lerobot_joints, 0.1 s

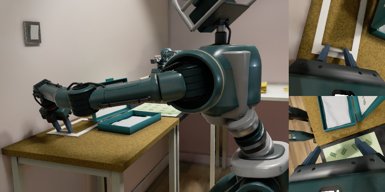R joints 102 76 -96 97 -58 84 -68, 431 -328 115, 0 51 -86, 100 -1 0, 110. L joints 79 25 -76 51 102 -75 -60, 630 132 22, 7 -50 -86, -99 -14 0, 46. Torso joints 254. Base. Camera -262 1042 363, 48 -86 -17, -87 -49 -3
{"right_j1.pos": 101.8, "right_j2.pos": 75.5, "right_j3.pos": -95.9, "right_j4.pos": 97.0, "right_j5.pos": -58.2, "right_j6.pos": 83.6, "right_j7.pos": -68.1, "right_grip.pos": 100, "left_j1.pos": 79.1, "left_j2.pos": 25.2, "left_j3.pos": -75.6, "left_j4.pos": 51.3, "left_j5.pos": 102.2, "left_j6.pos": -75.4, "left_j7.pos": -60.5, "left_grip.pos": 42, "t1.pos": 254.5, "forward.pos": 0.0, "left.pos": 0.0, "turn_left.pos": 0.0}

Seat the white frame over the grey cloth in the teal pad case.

{"right_j1.pos": 101.8, "right_j2.pos": 75.4, "right_j3.pos": -96.0, "right_j4.pos": 97.1, "right_j5.pos": -58.3, "right_j6.pos": 83.6, "right_j7.pos": -67.9, "right_grip.pos": 100, "left_j1.pos": 79.2, "left_j2.pos": 25.1, "left_j3.pos": -75.6, "left_j4.pos": 51.1, "left_j5.pos": 102.3, "left_j6.pos": -75.5, "left_j7.pos": -60.5, "left_grip.pos": 32, "t1.pos": 254.5, "forward.pos": 0.1, "left.pos": 0.0, "turn_left.pos": 0.0}
